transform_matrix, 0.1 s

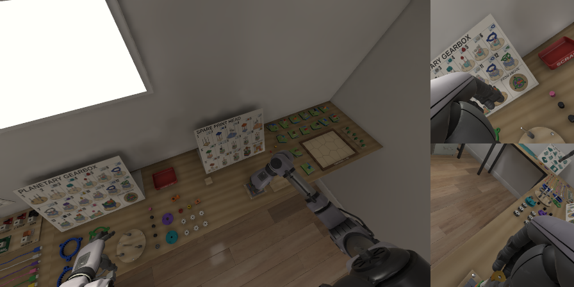R 320 -335 104, 0 0 -100, -12 99 0, 11, tips 15 34 124, 22 60 125, 5 60 125, -11 40 63, -27 38 57. L 370 320 220, 0 0 -100, -100 0 0, 96, tips 15 12 123, 26 -105 124, 5 -106 125, -16 -106 122, -40 -102 103. Base. Head -28 58. Camera 221 -32 910, 47 -25 -85, -47 -88 0
right matrix: -0.993 -0.115 -0.003 0.320 -0.115 0.993 -0.005 -0.335 0.004 -0.004 -1.000 0.104; gripper: 0.011; thumb: 0.015 0.034 0.124; index: 0.022 0.060 0.125; middle: 0.005 0.060 0.125; ring: -0.011 0.040 0.063; little: -0.027 0.038 0.057
left matrix: 0.000 -1.000 0.000 0.370 -1.000 0.000 0.000 0.320 0.000 0.000 -1.000 0.220; gripper: 0.096; thumb: 0.015 0.012 0.123; index: 0.026 -0.105 0.124; middle: 0.005 -0.106 0.125; ring: -0.016 -0.106 0.122; little: -0.040 -0.102 0.103
base: 0.000 0.000 0.000
head: -0.488 1.013

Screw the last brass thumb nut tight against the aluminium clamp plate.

right matrix: -0.937 0.350 -0.006 0.319 0.350 0.937 -0.003 -0.333 0.005 -0.005 -1.000 0.105; gripper: 0.000; thumb: 0.016 0.042 0.122; index: 0.021 0.056 0.124; middle: 0.005 0.057 0.124; ring: -0.011 0.040 0.061; little: -0.027 0.038 0.055
left matrix: 0.000 -1.000 0.000 0.369 -1.000 0.000 0.000 0.320 0.000 0.000 -1.000 0.220
